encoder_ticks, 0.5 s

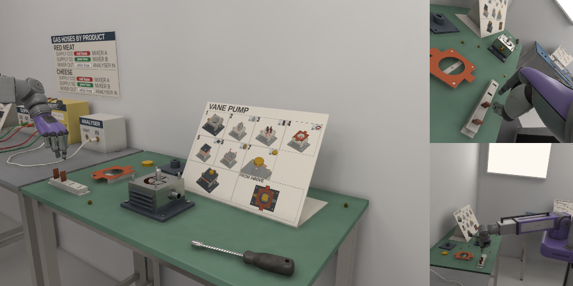R joints -34 83 99 -34 -99 114, 559 220 930, 0 0 -100, 17 -99 0, 4, tips 15 31 122, 16 65 122, 7 36 87, -9 32 79, -18 32 70. Torso joints 699. Base. Camera 193 -888 1235, 67 70 -25, 72 -69 -1
1656,2995,99,1664,925,3346,4,15,31,122,16,65,122,7,36,87,-9,32,79,-18,32,70,699,0,0,2048

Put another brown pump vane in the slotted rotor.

1654,2964,105,1671,950,3366,5,15,31,122,15,64,123,7,36,86,-9,31,77,-18,32,70,700,0,0,2048
